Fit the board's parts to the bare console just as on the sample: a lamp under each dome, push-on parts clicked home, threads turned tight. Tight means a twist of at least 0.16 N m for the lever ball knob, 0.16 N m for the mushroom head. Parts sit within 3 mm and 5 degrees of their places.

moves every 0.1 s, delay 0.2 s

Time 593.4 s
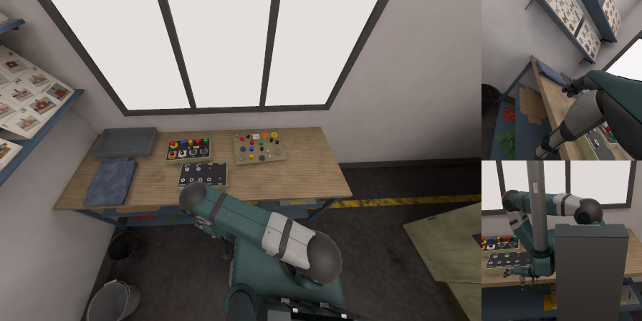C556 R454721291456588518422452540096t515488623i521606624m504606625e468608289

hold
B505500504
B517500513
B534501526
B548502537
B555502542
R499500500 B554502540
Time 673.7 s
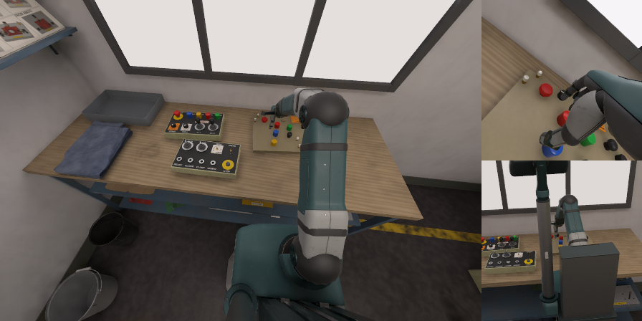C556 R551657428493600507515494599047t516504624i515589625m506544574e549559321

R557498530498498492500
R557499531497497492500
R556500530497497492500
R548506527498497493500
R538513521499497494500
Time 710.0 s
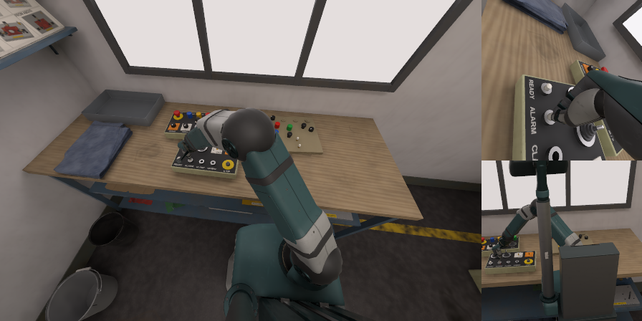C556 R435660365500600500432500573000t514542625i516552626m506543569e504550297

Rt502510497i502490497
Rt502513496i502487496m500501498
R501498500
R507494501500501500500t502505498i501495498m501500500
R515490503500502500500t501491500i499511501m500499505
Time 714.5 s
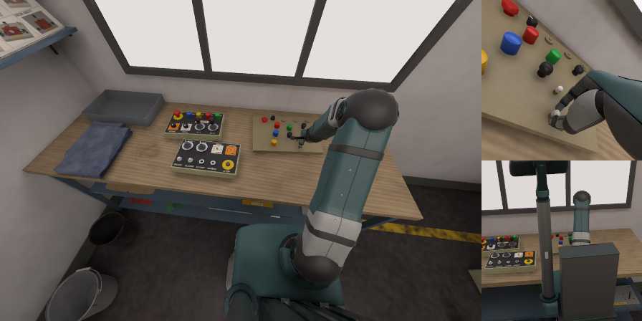C556 R585671393500600500530500595002t515534625i516559626m506543574e563550310

Rt500509497i501491496m500500497
Rt501512496i502489496
Rm500500497
Rt502512496m500500497
R500499500i502489496m500500497
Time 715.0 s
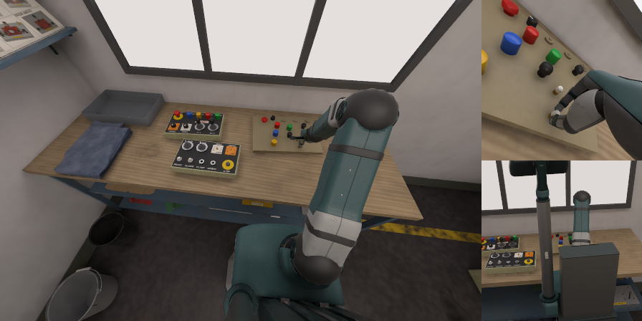C556 R585671393500600500530500595000t515535624i516557625m506543571e563550310

R496492499500499500500m500500497
R489484497500498500500
R475483494500495500500m500500497
R460486491500493500500
R446490488500490500500
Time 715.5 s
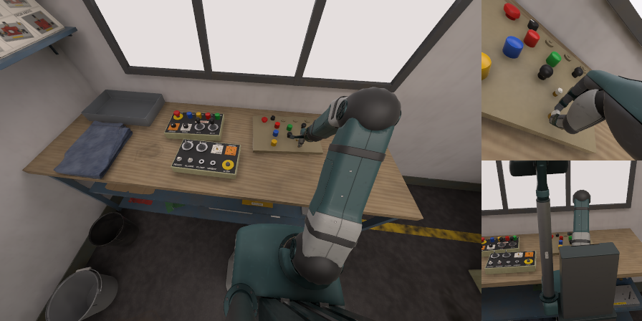C556 R583668392500600500529500596000t515535624i516557625m506543568e562548308

R437492486500488500500t502511497m500500497
R432493485500486500500
R431494485500486500500
R430494485499486501500m500501499
R429494485499485501500
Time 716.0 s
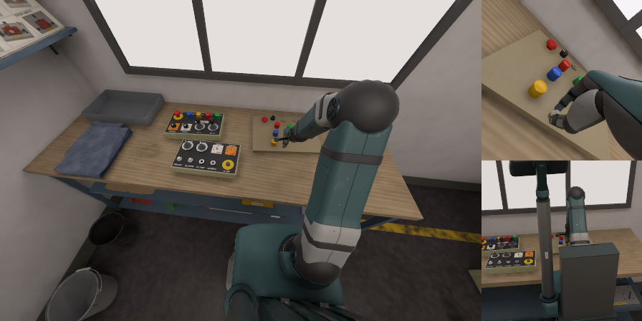C556 R556663386500600501511499599000t515535624i516557625m507544564e550541302

R429493485500485500500
R429493485500484500500
R428493484500484501500
R428494484500485501500
R429494484499485501500
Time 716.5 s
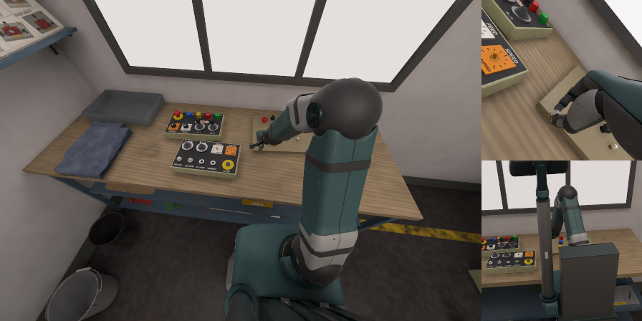C556 R518659378501600500481500598001t515535624i516557625m507545563e536537295

R429494484499485501500
R428493483500485501500
R428493483500485501500
R428493483500485500500
R430494484500486500500
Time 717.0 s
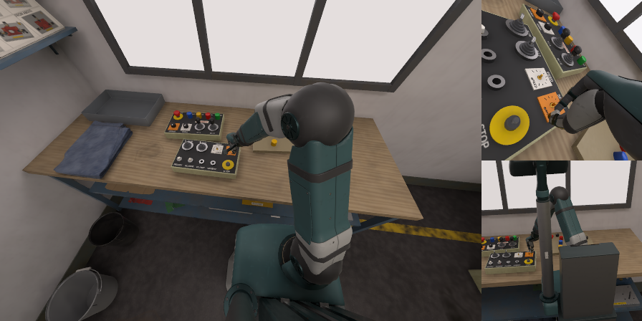C556 R487656371500600500458500591001t515535624i516557625m507545563e527538293

R437497485500489501500
R447501487500491501500
R463509490500494501500
R477514494500496501500
R489511497
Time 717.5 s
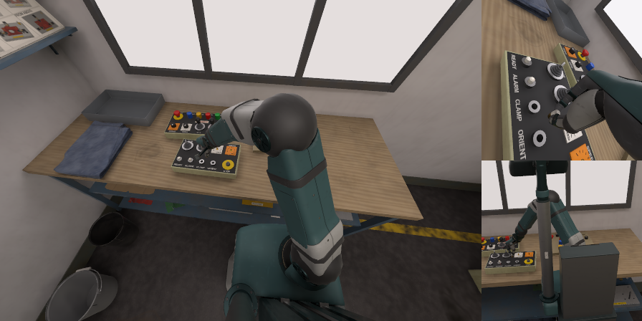C556 R453654364500600500438500578001t515535624i516557625m507545563e513542293

hold
hold
hold
R501503500499501501500
R502507501499502501500
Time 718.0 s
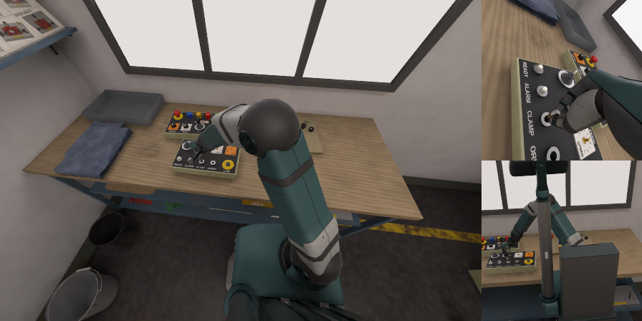C556 R449658362500600500436500577001t515535624i516557625m507545563e511544294

R502509501499502501500
R501508500
R500509499t503511496
R500509500
R500506500
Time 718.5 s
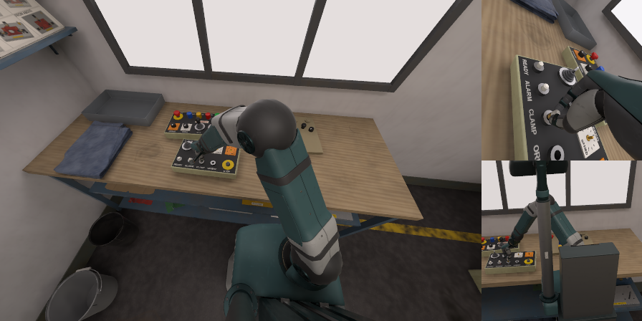C556 R450661363499600499438500579001t515535624i516557625m507545563e510545295

hold
hold
hold
Rt502508498i501492498
R500498500t500503499i500497499
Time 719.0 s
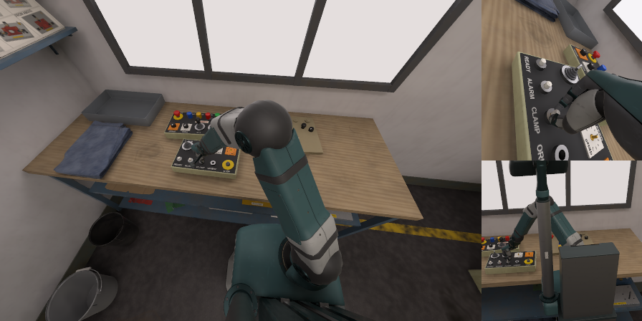C556 R450663363498600499438500579001t516535624i516557625m507545563e509547296

R500496500t500499500i500501500
R500493500t500497500i500503500
R500490499501499499500t500497500
R500489499501498499500
R500492499501498499500t500499500i500502500m500500502
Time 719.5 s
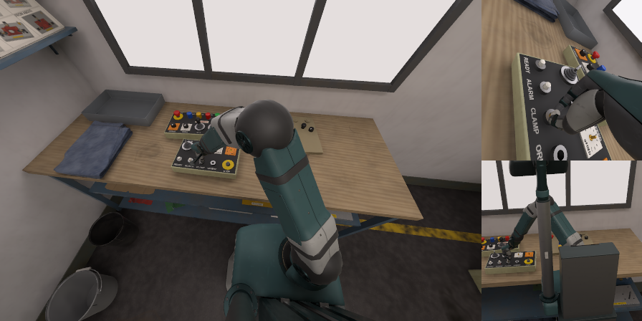C556 R450661363499600499438500579004t516533624i516560626m507545563e510545295

R500497500i499502500m500500504
Rt499500500m500497506
Rm500499507
Rt499504501i500494500m500500508
R500501500
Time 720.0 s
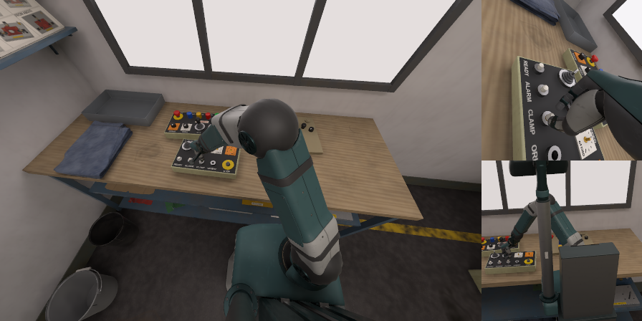C556 R450659362500600500436500577006t516531624i515562626m507543568e511544294

Rt500505500i501493500
R500502500t500506500i501493500
R500502500t500506499i501494499
R500502500t500505500
R500503500t500502499i500497499
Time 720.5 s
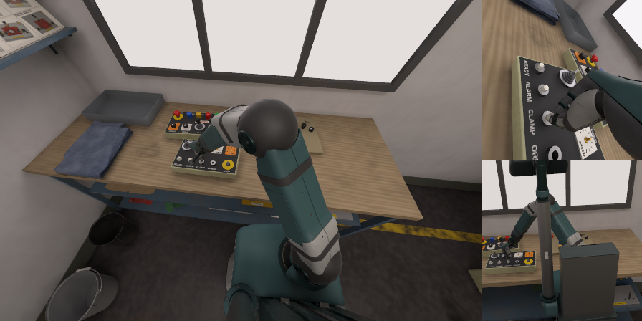C556 R449659362500600500436500577000t515537625i516555626m507544574e511545294

R500505500t501505498i501494498m500500499
R500507500t500504499i501495499m500500497
R500508500t500504499
R501510499t501508497i502492497m500500497
R501513499t501507498i501493498m500500497
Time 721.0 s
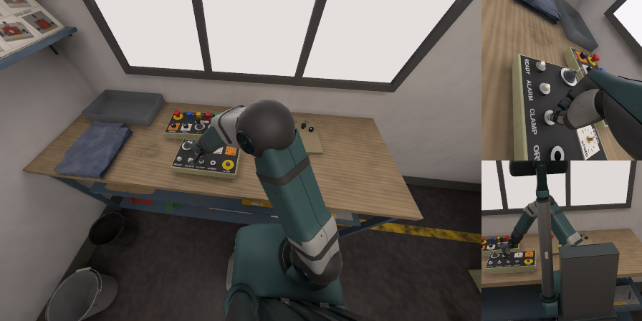C556 R449661363499600500436499577000t515540624i517551625m507544573e510546295

R501515499m500500497
R501515499
hold
R502508499
R502501499
